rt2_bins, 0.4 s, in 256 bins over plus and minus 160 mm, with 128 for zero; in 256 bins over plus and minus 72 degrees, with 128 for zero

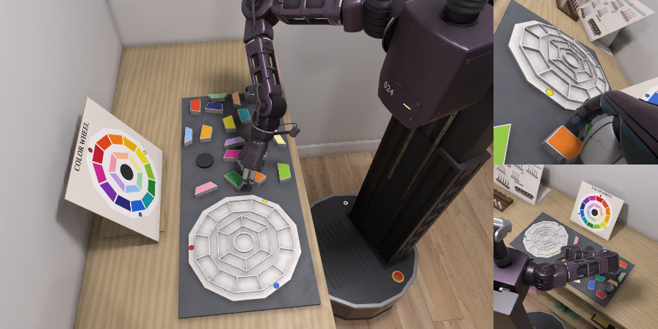R 407 -124 37, 0 0 -100, 83 56 0, 45, tips 13 11 104, 20 68 105, 5 68 105, -8 34 56, -18 33 50. Base. Camera 661 407 893, -23 -54 -81, -91 41 -2

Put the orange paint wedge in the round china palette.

0 128 127 123 128 128 129 113 128 128 128 128 128 128 128 128 128 128 128 128 128 128 128 128 128 128
